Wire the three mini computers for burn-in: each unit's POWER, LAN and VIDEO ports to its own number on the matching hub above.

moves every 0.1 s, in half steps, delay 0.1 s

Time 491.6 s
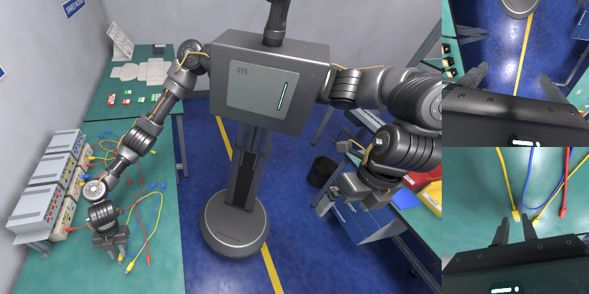C545 R413717309506595468598500519027e428640390 L580612306500600500599500514110e640527312

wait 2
R497502501
R495506502500502500500
R495512502
R497514501
R502514501
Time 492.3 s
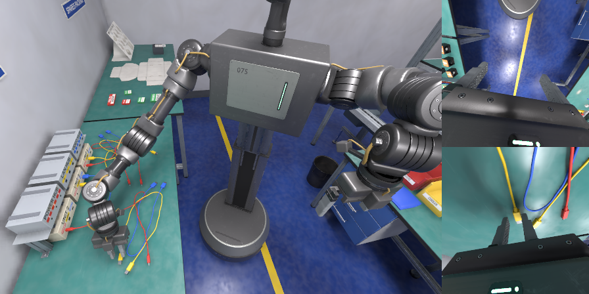C545 R412718309506595468598500518027e428640390 L580612306500600500599500514110e640527312

R500508500
hold
R500502500
hold
hold
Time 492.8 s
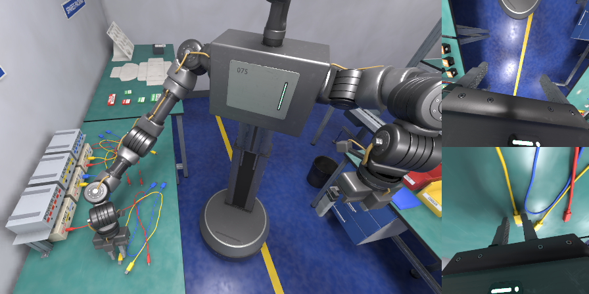C545 R412720309506595468598500518027e428640390 L580612306500600500599500514110e640527312

hold
R500498500500500500473
hold
hold
hold
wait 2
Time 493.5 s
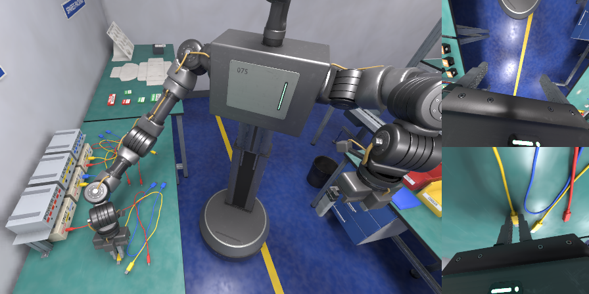C545 R412720309506595468598500518014e428640390 L580612306500600500599500514110e640527312

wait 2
R500496500
R499488502
R499482502
R500478500
R500480500
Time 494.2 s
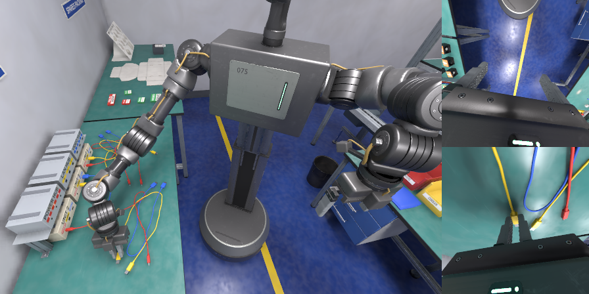C545 R412718309506595468598500518014e428641390 L580612306500600500599500514110e640527312

R500488500
hold
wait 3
R502498501
R503498499
hold
